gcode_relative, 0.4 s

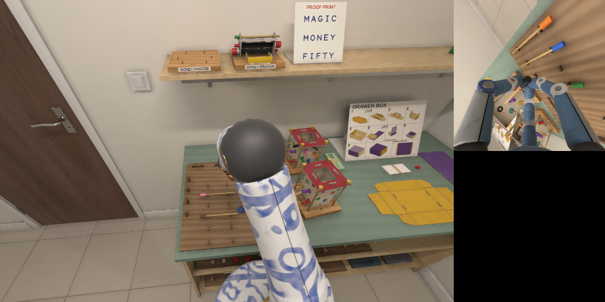R 410 -17 917, -14 -58 -81, 86 33 -38, 6, tips 0 -20 146, 6 3 146, -5 2 145. Base. Head -2 43. Camera 23 149 1563, 73 -2 -68, -3 -100 0

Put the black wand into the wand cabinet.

G91 G1 X-6.8 Y-19.5 Z20.0 A-1.7 B14.6 C4.3 S3.3
